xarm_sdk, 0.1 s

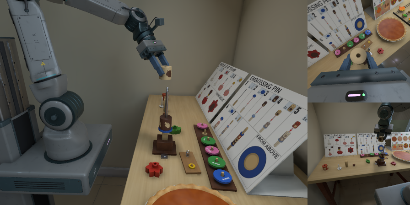R 409 91 294, 52 -35 -78, -57 -82 -1, 44. Camera 375 -569 409, 0 94 -34, 100 1 3
arm.set_servo_cartesian([409.4, 91.3, 293.6, -179.5, -38.8, -34.8])
arm.set_gripper_position(339)

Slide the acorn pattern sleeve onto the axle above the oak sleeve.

arm.set_servo_cartesian([407.7, 84.0, 296.2, -180.0, -39.0, -34.9])
arm.set_gripper_position(255)
